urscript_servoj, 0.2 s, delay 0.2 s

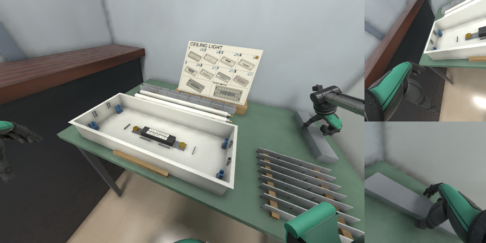R joints 111 80 -118 47 64 -77 107, 355 -824 44, 12 -11 -99, -65 -76 1, 72, tips 15 3 124, 24 90 125, 6 91 125, -10 40 66, -22 39 59. L joints 29 45 3 132 45 -104 27, 461 285 141, 0 0 -100, -100 0 0, 96, tips 15 12 123, 21 -106 124, 4 -106 125, -13 -107 122, -28 -104 102. Torso joints 200. Base. Head -19 31. Camera 164 -29 435, 70 -28 -65, -32 -95 6
servoj([1.9308, 1.3949, -2.0619, 0.8179, 1.1246, -1.3357, 1.8757]) # right
rq_move(63) # right
set_thumb([0.015, 0.003, 0.124]) # right
set_index([0.024, 0.090, 0.125]) # right
set_middle([0.006, 0.091, 0.125]) # right
set_ring([-0.010, 0.040, 0.066]) # right
set_little([-0.022, 0.039, 0.059]) # right
servoj([0.5103, 0.7837, 0.0570, 2.3035, 0.7889, -1.8230, 0.4743]) # left
rq_move(0) # left
set_thumb([0.015, 0.012, 0.123]) # left
set_index([0.021, -0.106, 0.124]) # left
set_middle([0.004, -0.106, 0.125]) # left
set_ring([-0.013, -0.107, 0.122]) # left
set_little([-0.028, -0.104, 0.102]) # left
set_torso([0.200])
set_base([0.000, 0.000, 0.0000])
set_head([-0.3315, 0.5421])

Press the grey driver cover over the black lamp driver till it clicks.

servoj([1.8881, 1.3737, -2.0660, 0.7866, 1.1574, -1.3032, 1.8818]) # right
